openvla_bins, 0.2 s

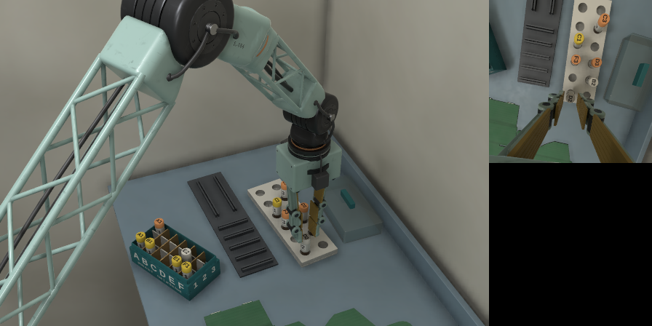R 143 153 1502, 3 78 63, 90 -30 32, 32. Base. Camera 1165, -3 -78 -63

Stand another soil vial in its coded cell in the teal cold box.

128 135 134 128 128 128 47 128 128 128
